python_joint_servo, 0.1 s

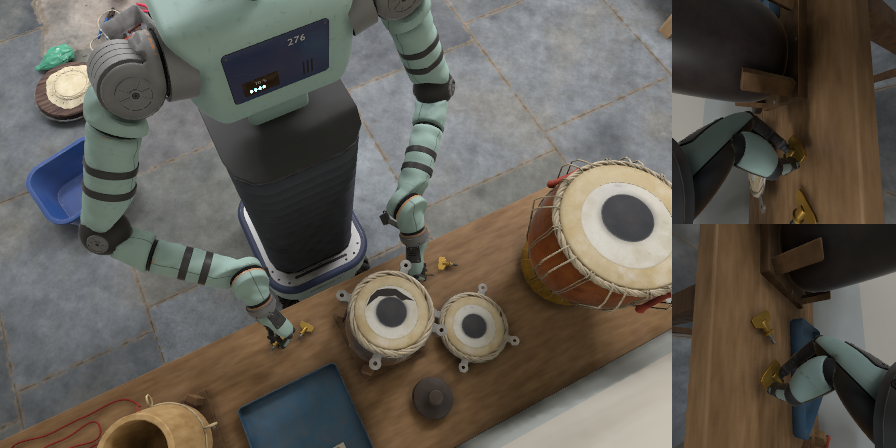R joints 22 42 -61 95 6 -58 52, 434 -218 746, 28 -40 -87, 83 56 0, 2, tips 13 29 104, 13 48 106, 6 38 53. L joints 12 25 -42 92 3 -58 29, 438 173 745, 29 40 -87, -81 58 0, 0, tips 13 -31 104, 13 -50 105, 5 -37 53. Torso joints 327. Base. Camera 613 -148 1851, -33 15 -93, 44 90 0
right.servo_j([0.392, 0.725, -1.056, 1.652, 0.107, -1.019, 0.902])
right.gripper.move(0.002)
right.move_thumb(0.013, 0.029, 0.104)
right.move_index(0.013, 0.048, 0.106)
right.move_middle(0.006, 0.038, 0.053)
left.servo_j([0.208, 0.441, -0.735, 1.605, 0.054, -1.012, 0.501])
left.gripper.move(0.000)
left.move_thumb(0.013, -0.031, 0.104)
left.move_index(0.013, -0.050, 0.105)
left.move_middle(0.005, -0.037, 0.053)
torso.move(0.327)
base.move(0.000, 0.000, 0.000)

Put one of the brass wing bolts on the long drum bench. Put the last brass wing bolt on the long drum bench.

right.servo_j([0.390, 0.706, -1.063, 1.610, 0.082, -0.993, 0.902])
right.gripper.move(0.000)
right.move_thumb(0.014, 0.037, 0.102)
right.move_index(0.014, 0.040, 0.103)
left.servo_j([0.210, 0.429, -0.744, 1.565, 0.020, -0.978, 0.508])
left.move_thumb(0.014, -0.039, 0.102)
left.move_index(0.014, -0.042, 0.103)
